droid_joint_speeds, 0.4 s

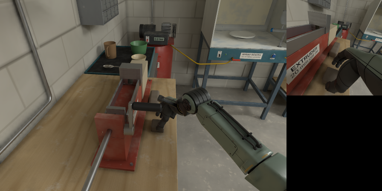R joints -36 10 91 -6 -58 46, 571 377 36, 1 42 -91, 100 -1 0, 66, tips 20 11 149, 31 96 150, 8 96 150, -14 50 69. Torso joints 798. Camera -37 362 565, 83 12 -55, 14 -99 -1

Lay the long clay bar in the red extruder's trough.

[0.17, 0.20, 0.17, 0.19, -0.35, -0.22, 0.15, 0.000, -0.030, 0.000, 0.000, 0.036, 0.000, 0.000, 0.035, 0.000, 0.003, -0.002, 0.015, 0.000]
